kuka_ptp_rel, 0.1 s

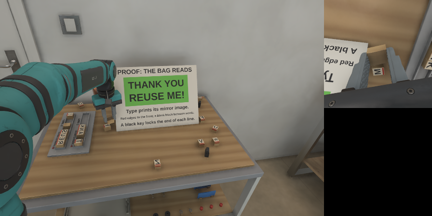R joints 7 10 98 0 72 -34, 742 -83 107, 0 -1 -100, -45 89 0, 29. Camera 47 -225 631, 82 -11 -56, -9 -99 5

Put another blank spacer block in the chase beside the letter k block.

PTP_REL {A1 -1.96, A2 0.88, A3 -0.77, A4 -0.04, A5 -0.21, A6 5.54}
GRIP(20.0)
